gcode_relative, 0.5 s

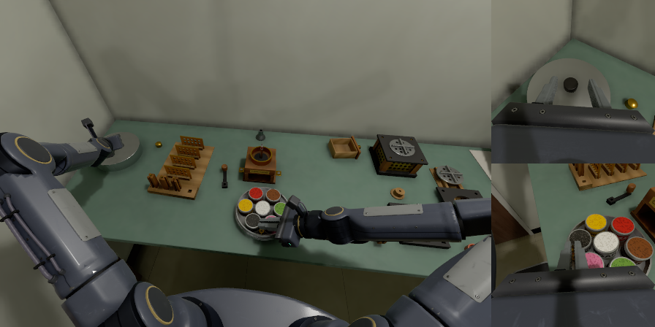R 361 -5 81, 20 78 -60, 97 -25 0, 5. L 628 616 98, 74 42 -53, 50 -87 0, 54. Base. Head 7 49. Camera 50 11 720, 64 8 -76, 12 -99 0

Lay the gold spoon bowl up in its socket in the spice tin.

T1 G91 G1 X0.5 Y0.8 Z-7.5 A0.0 B0.0 C0.0 S0.0
